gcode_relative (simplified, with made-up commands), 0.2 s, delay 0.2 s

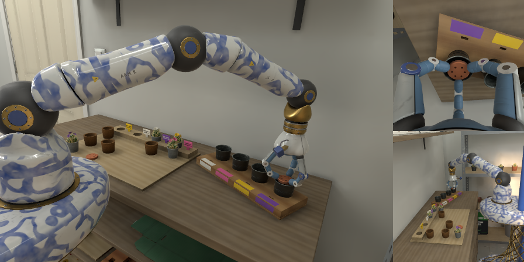R 527 -414 72, -1 -1 -100, 62 79 -1, 37, tips 0 -27 133, 22 14 133, -23 13 133. Base. Camera -167 -523 435, 81 49 -33, 53 -84 5

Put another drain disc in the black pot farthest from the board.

G91 G1 X0.0 Y0.0 Z0.0 A0.0 B0.0 C0.0 S45.5
M100 (thumb) 0.0 -4.6 0.1
M100 (index) 4.4 2.9 0.2
M100 (middle) -3.4 3.1 0.1
